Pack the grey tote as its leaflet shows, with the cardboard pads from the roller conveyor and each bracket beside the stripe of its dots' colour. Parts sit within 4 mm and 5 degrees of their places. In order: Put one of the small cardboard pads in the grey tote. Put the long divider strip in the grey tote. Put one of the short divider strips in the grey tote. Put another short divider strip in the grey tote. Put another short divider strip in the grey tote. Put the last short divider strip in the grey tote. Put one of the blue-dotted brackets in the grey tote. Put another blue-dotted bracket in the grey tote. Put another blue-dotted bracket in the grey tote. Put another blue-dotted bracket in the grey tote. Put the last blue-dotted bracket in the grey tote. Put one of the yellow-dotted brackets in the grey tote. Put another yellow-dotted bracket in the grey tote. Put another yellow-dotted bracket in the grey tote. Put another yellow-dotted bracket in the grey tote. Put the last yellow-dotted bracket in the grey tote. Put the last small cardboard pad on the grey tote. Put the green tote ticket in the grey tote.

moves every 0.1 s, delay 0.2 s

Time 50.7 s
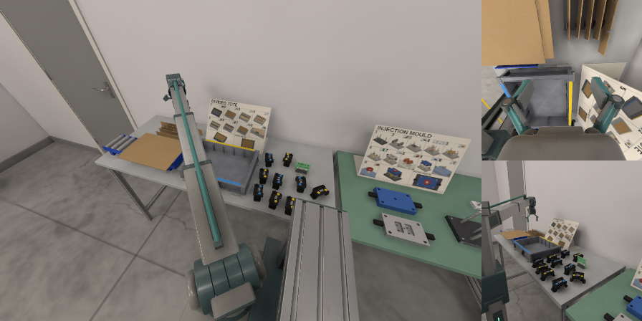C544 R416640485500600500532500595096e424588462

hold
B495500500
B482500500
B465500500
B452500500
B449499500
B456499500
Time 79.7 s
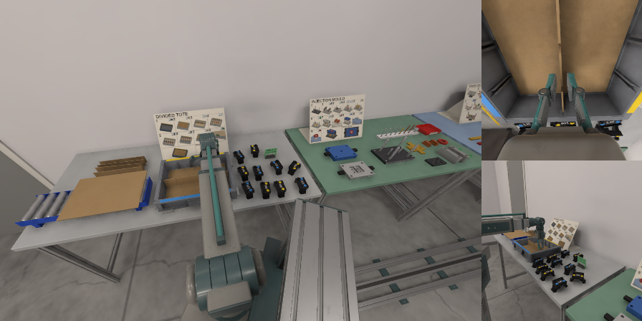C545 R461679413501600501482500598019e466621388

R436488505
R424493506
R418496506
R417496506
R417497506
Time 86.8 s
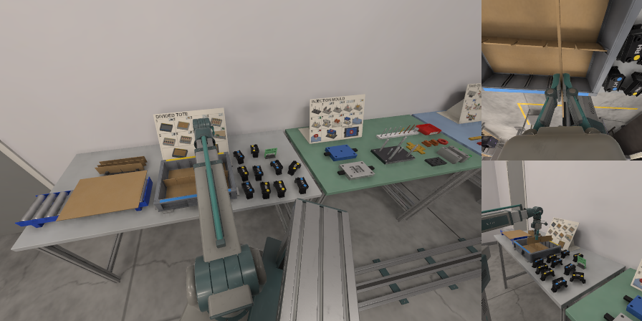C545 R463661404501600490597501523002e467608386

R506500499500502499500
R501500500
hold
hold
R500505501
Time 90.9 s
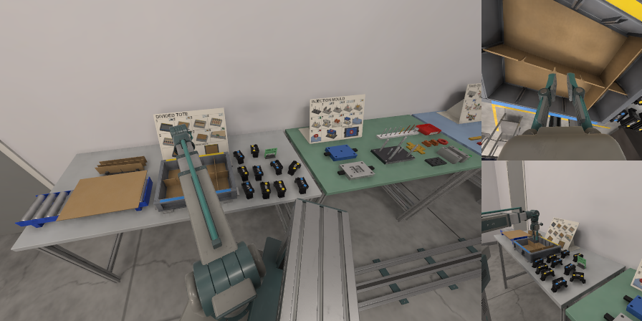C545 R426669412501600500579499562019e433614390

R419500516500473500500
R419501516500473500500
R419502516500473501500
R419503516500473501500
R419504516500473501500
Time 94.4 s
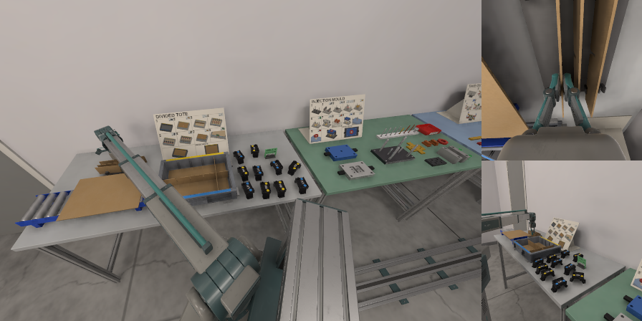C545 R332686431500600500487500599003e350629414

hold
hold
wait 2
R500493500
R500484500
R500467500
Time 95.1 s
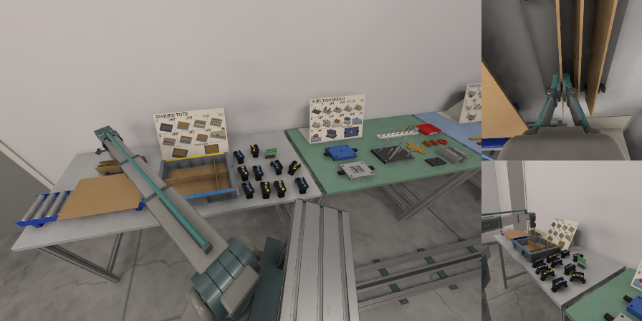C545 R332686431500600500487500599002e350628414

R501454500
R504449499499501500500
R510453497499503500500
R525468494499508500500
R541482490499515500500
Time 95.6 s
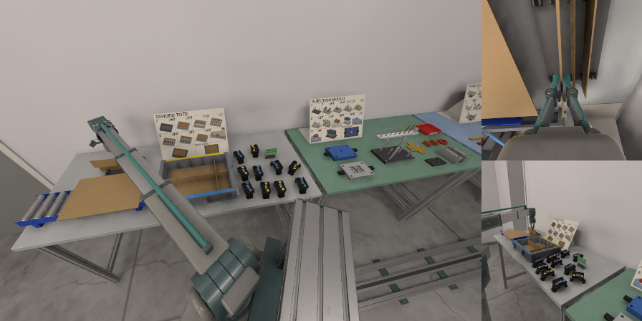C545 R332670431500600500487500599002e350616414

R559493485499521499500
R570496482498526499500
R577498481498528499500
R578498480498529499500
R579499480498529498500
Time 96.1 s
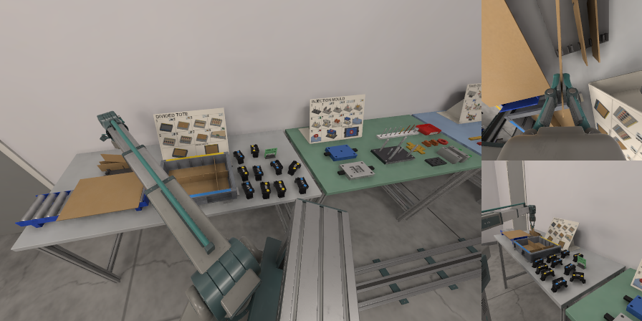C545 R356663425500600498517502598002e373609408

R579498480498529498500
R579498481498529497500
R579498481498530497500
R578498480498530497500
R578498480498529497500
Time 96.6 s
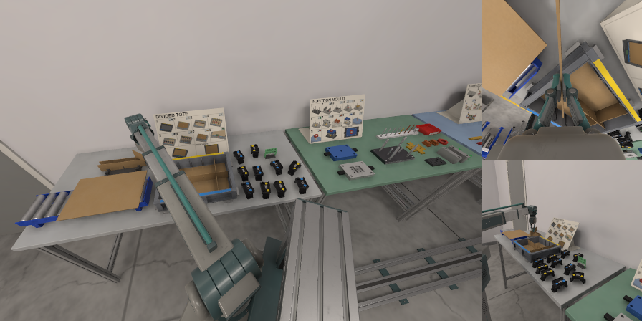C545 R390663416501600495557504582002e404608399

R578498480498529497500
R578499480498529497500
R578499480498529497500
R577499481499528497500
R571498482499526497500
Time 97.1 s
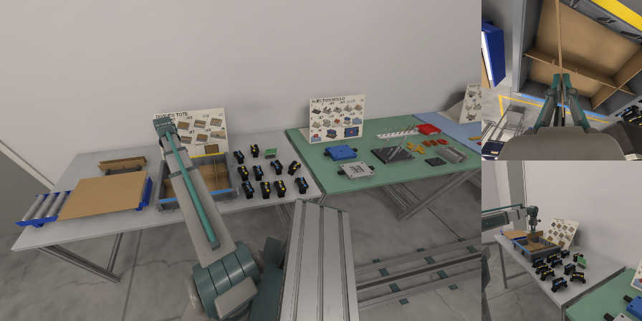C545 R423662407501600492587503550002e434608390

R561498484499523497500
R545499488499517497500
R530499493499511498500
R516500497
R507500499500502499500
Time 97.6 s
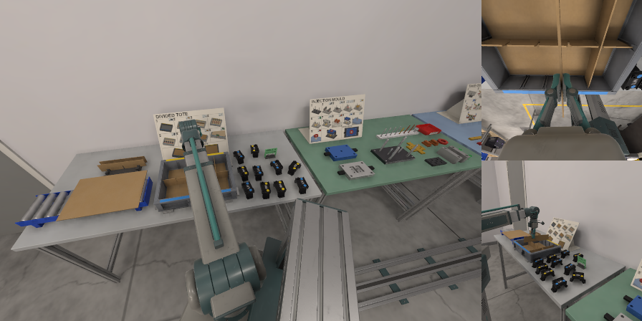C545 R448661401501599490598501521002e455608383

hold
hold
hold
R500504501
R499508501
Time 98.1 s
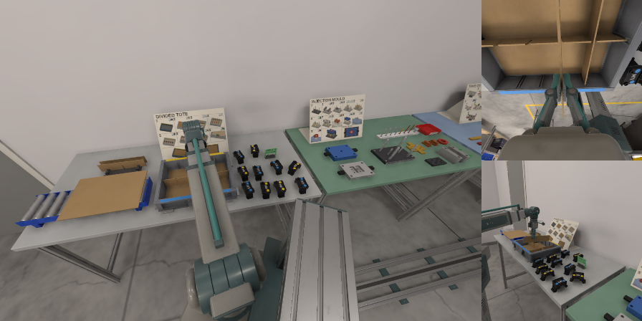C545 R449661401502599490598500519002e456608383

R499512501
R499514501
R500514501501500500500
R500513502502500500500
R500511501503500501500
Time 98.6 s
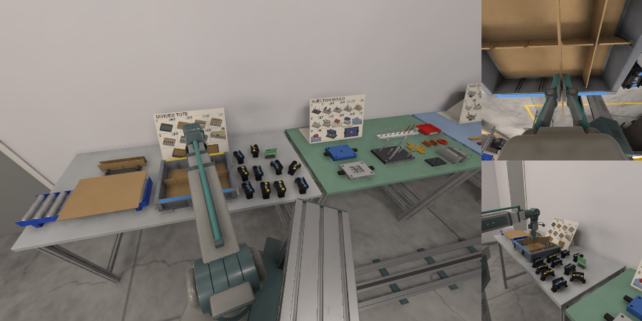C545 R449666401502599490598500519002e456612383

R500511500503500501500
R500513499504500501500
R500516498505500501500
R500520498505500501500
R501523497505500501500
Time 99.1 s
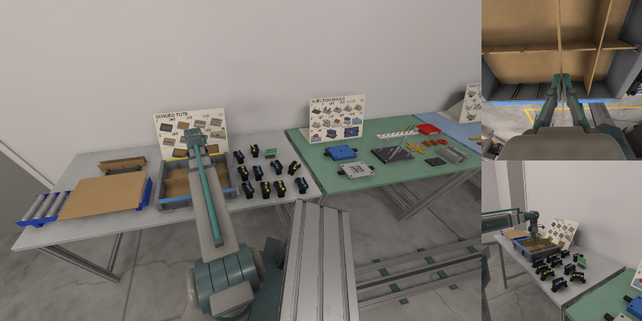C545 R449671401501600495598500519002e456616380

R501525498
R500524498
R500521499501500500500
R500517500
R500512500
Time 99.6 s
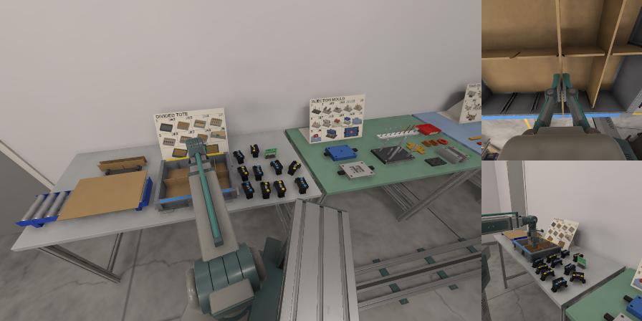C545 R449681400500600499598500519002e457624377

R500508500500500500513
hold
R500502500
hold
hold
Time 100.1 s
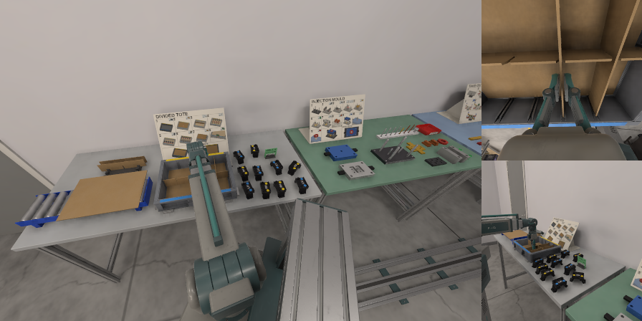C545 R449685400500600500598500519019e457627377

hold
hold
hold
R500493500
R499484500
R497470501
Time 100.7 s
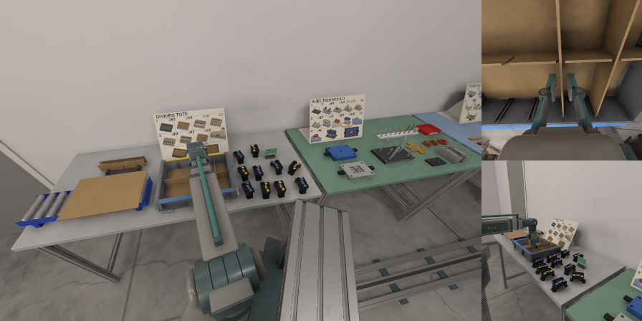C545 R449685400500600500598500519019e457627377

R492462502500499500500
R479467507500494500500
R463479512500487500500
R445491518500479500500
R431498522500473500500
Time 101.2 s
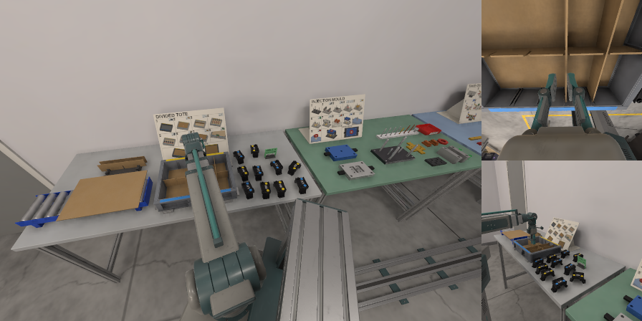C545 R444672402500600500597500525019e452617379

R423500524500470501500
R421501525500469501500
R420501525500469501500
R421501525500470500500
R420501525500470500500
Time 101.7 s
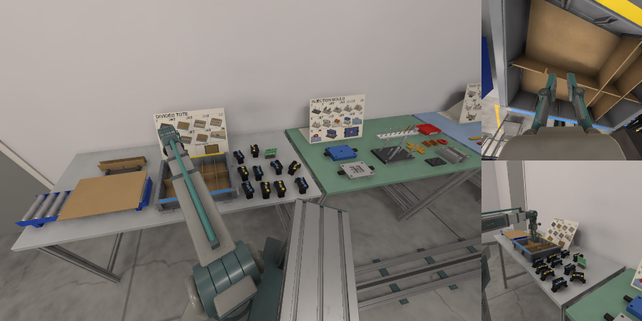C545 R413672412500600500578500562019e425616391

R421501525500470501500
R420500525500469501500
R421500525500469501500
R420500525500469500500
R421501525500469501500
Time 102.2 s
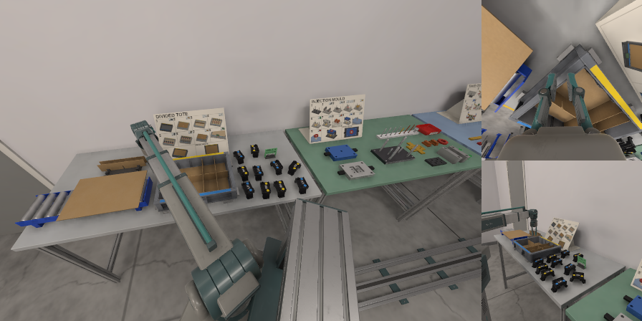C545 R382672422500600500547500588019e400616401

R421501525500469501500
R422501524500470501500
R428501522500473500500
R436500519500476500500
R453500515500482500500
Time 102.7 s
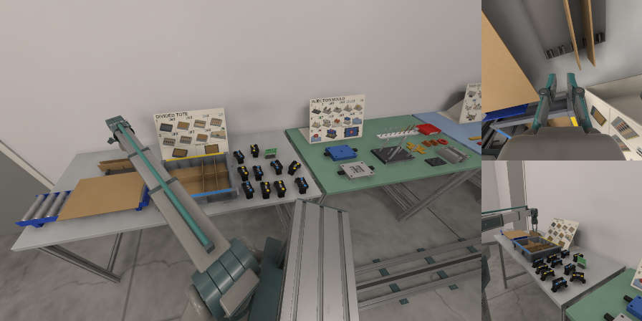C545 R345672434500600500500500600019e362617416

R468500510500487501500
R484500505
hold
hold
R500500500
